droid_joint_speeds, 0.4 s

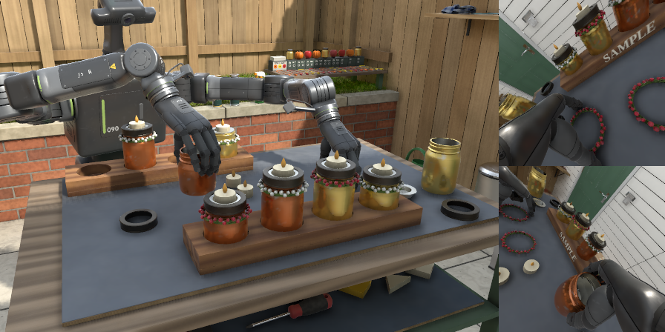R joints 118 25 -87 80 79 -72 40, 641 -54 980, 2 1 -100, 95 33 2, 70, tips 15 6 125, 21 91 125, 4 91 125, -12 85 122, -28 87 109. L joints 103 45 -80 70 75 -64 19, 703 302 882, 2 0 -100, -99 14 -2, 96, tips 15 12 123, 24 -105 124, 7 -107 125, -10 -40 66, -21 -39 60. Torso joints 153. Base. Camera 1361 -455 1290, -75 56 -36, 60 80 0

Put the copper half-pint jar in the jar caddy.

[0.38, 0.25, -0.06, 0.69, 0.01, -0.57, 1.05, 0.43, 0.000, 0.000, 0.000, 0.000, 0.000, 0.000, 0.000, 0.000, 0.000, 0.000, 0.000, 0.000, 0.000, 0.000, 0.000, 0.02, 0.00, -0.01, 0.00, 0.01, 0.00, 0.00, 0.00, 0.000, 0.000, 0.000, 0.000, 0.000, 0.000, 0.000, 0.000, 0.000, 0.000, 0.000, 0.000, 0.000, 0.000, 0.000, -0.005, 0.000, 0.000, 0.000]
